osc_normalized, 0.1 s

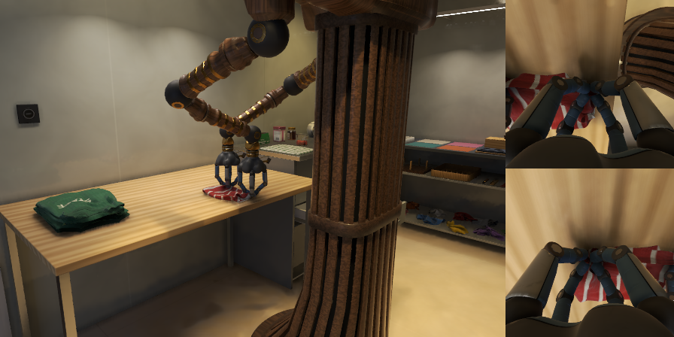R 661 -96 825, -1 1 -100, -68 74 1, 13, tips 0 -18 175, 12 1 173, 0 15 173, -13 0 172. L 472 -78 826, 1 0 -100, -74 -68 -1, 7, tips 0 14 173, 12 1 172, 0 -13 173, -15 1 173. Base. Camera -684 1085 1319, 69 -69 -22, -71 -70 0

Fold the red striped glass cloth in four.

[-0.002, 0.004, 0.031, -0.009, 0.022, 0.000, 1.00, 0.000, 0.000, 0.000, 0.000, 0.000, 0.000, 0.000, 0.000, 0.000, 0.000, 0.000, 0.000, 0.002, 0.000, 0.032, -0.005, -0.026, 0.001, 1.00, 0.000, 0.000, 0.000, 0.000, 0.000, 0.000, 0.000, 0.000, 0.000, 0.000, 0.000, 0.000, 0.000, 0.000, 0.000]
